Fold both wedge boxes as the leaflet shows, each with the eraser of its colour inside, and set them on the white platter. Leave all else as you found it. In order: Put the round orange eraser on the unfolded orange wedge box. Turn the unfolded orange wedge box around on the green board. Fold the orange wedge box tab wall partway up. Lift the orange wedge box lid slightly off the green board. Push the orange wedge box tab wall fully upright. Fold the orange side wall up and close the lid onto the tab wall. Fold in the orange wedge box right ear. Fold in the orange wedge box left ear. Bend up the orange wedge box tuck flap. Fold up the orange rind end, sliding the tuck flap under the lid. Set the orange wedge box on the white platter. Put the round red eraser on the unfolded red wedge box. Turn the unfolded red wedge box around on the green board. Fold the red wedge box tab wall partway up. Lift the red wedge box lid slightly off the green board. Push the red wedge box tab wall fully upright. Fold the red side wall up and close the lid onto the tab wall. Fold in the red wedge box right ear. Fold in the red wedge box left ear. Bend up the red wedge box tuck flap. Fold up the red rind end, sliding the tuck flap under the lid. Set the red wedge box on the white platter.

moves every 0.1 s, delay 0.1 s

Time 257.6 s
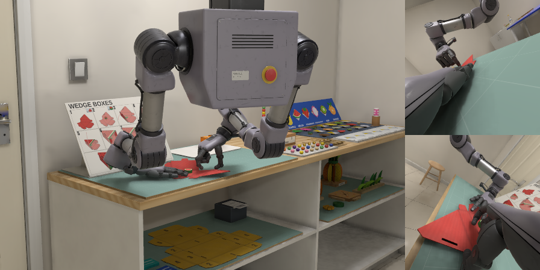C510 R506625751489599493412487454035t515512612i524579612m505543574r489540566l473538559e556590693 L466641731538592512414539466029t556396574i530357597m505347602r480355598l456378585e461589651

R497494499t501504498 Li500501501
R496494499 Li500501501m500511511r501506506
R496493498 Lr501507507
R495493498 Lr501506506
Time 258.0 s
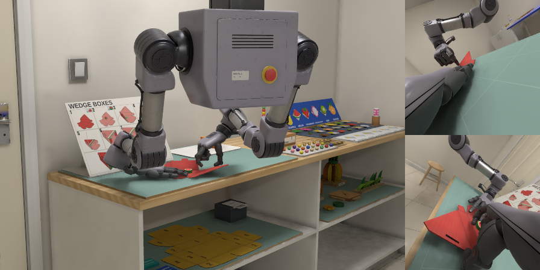C510 R506622751488599493412487454033t516513611i524579612m505543574r489540566l473538559e556589694 L466641731538592512414539466029t556396574i530357597m505347602r480355598l456378585e461589651

R495494499t501503499
R495494499 Lr501507506
R495494499
R495494499 Lr501507507
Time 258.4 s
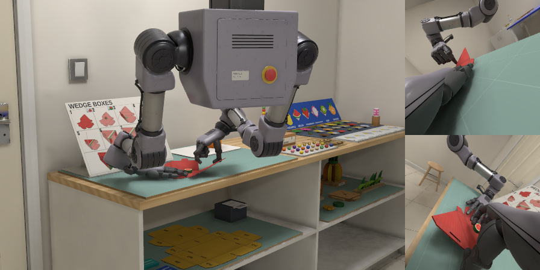C510 R504619752488599493412487454033t516513611i524579612m505543574r489540566l473538559e555589694 L466641731538592512414539466029t556396574i530357597m505347602r480356597l456378585e461589651

R494495499
R494495499t500504499
R494495499 Lr501507508
R493495499
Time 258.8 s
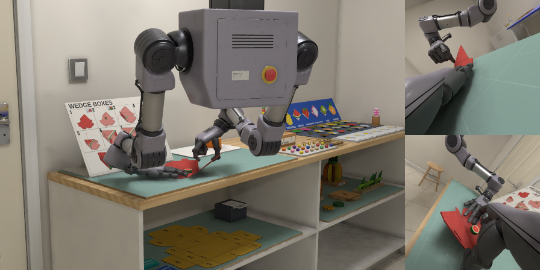C510 R503617752489599493412487454033t515513611i524579612m505543574r489540566l473538559e553588695 L466641731538592511414539466029t556396574i530357597m505347602r480355597l456378585e461589651

R495498499500500501500 Lr501507507
R500503498
R505506498t501503500
R508504501
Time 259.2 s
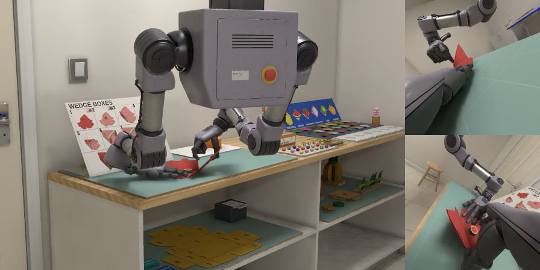C510 R503617752488599494412487454032t515514610i524579612m505543574r489540566l473538559e553588695 L466641731538592512414539466029t556396574i530357597m505347602r480355597l456378585e461589651

R509500505500501500500 L498505497
R508496509500503500500 L498502497m500511511
R503494510500506501500t500498501 L498500497
R499491512499511501500 Lr501507507
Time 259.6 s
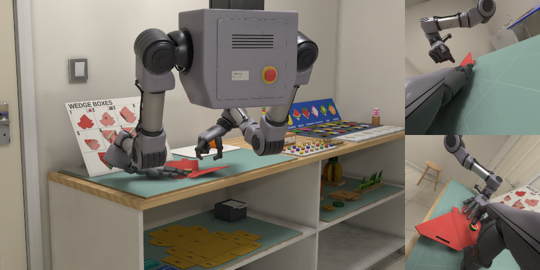C510 R506616755488599494411486457030t516516610i524579612m505543574r489540566l473538559e556588697 L466641730537592511414538466029t556396574i530357597m505348603r480357599l456378585e462589651

R495489515499515502500
R493488517500517502500 Li500500499m500509508
R494489515500515502500t500499500 Lm500508507
R495492510500511501500 Lr501505505
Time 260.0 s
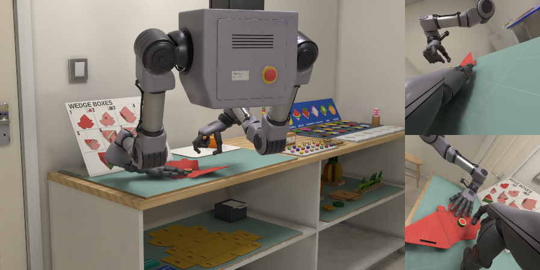C510 R504612762484599496404484477032t516514611i524579612m505543574r489540566l473538559e558587699 L466640730536593510414538465028t556396574i530358597m505349604r480358600l456378585e462589650

R497495506500507501500 Li500499500m500507507
R498498502 Lr500504505
Lm500507507
Lm500507506r500503504
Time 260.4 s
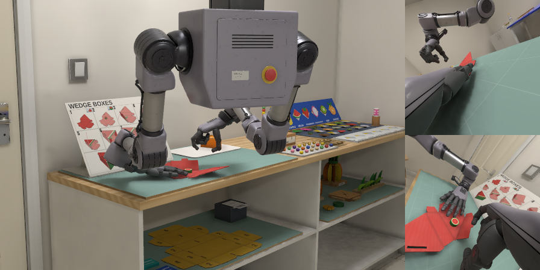C510 R503610764483598497403483485033t516513611i524579612m505543574r489540566l473538559e558587699 L466640730536593510414537465029t556396574i530356597m505348603r480357599l456378585e462589650

Lm500506506
Rt504502501i500503501m500500502 Lr501505505
Rt526517503i502518504m500499515r500499507l500500502 Lm500507507r500504503
Rt546539495i504540501m500528545r500508533l500500515 Lm500506506r500503503
Rt547560479i505550490m500581544r497550553l496525541
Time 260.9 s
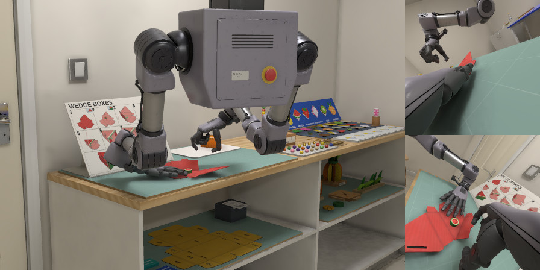C510 R503610764483598497403483485032t523517613i524585614m505542578r489540567l473538560e558587699 L466640730536593510414537465029t556396574i530357597m505348603r480356599l456378585e462589650

Rt522569464i504541484m500602515r492594532l486568535
R500500500t496555467m500578487r491595497l484578513 Lm500506506r500503503
Ri501509492l487559486
R500500500500501500500t489510495i500501498m500507494r498520484 Lm500506506
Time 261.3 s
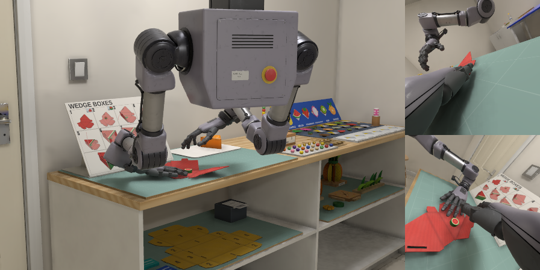C510 R503610764483598497403483485033t570591582i530638602m505640614r482624614l461596603e558587699 L466640730536593510414537465029t556396574i530357597m505347603r480356598l456378585e462589650

Rt497496506i499493506m500480511r501495504l499506495
Rt492489513i498487512m500424514r505446522l504483511 Lr500503503
Rt484483516i497476518m500397476r509403499l513438512
Rt476483513i498481513m500421442r507409456l517419479
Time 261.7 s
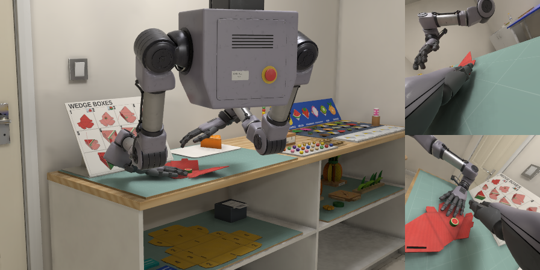C510 R503610764483598497403483486015t558596582i529633606m505619623r482628611l457616592e558587699 L466640730536593510414537465029t556396574i530357597m505347602r480356598l456378585e462589650

Rt482486509r503448442l512439456
Rt489495500i499492504 Lm500505506
Rt497497500m500501493r500500488 Lr500502503
Rt498499500m500500498r500501494l500500494
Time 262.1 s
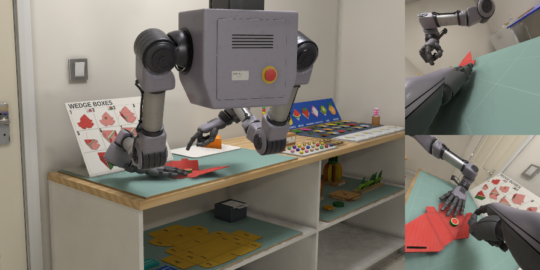C510 R503610764483598497403483486000t534579595i527614620m505540566r489536565l474535562e558587699 L466640730536593510414537465029t556396574i530357597m505347602r480356598l456378585e462589650

R502503497501501500500t499498501l500501496
R506508493503504499500t499499500
R510516488505507498500l500501498 Lm500505506r500504503
R513522484507510498500
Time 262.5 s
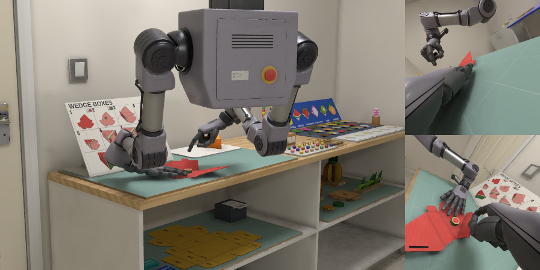C510 R504611763483599499402483488000t533578595i526610621m505540564r489537559l473536555e559589696 L465640730536593510414537465029t556396574i530357597m505347602r480355598l456378585e462589650

R511527485507509498500 Lr500503502
R506531490 Lm500508508
R501528496502502500500
R500521499 Lr500502502
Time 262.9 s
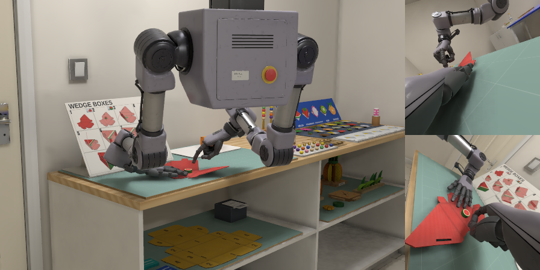C510 R508622758486599509401486498000t533578595i526610621m505540564r489537559l473536554e562594683 L465640730536593510414537465030t556396574i530357597m505347603r480356597l456378585e462589650

R499515499 L500501498m500506505
R499511499 L499497498m500504504r500501502
R500508500 L498490499499500503500
L497483501500501504500m500503503
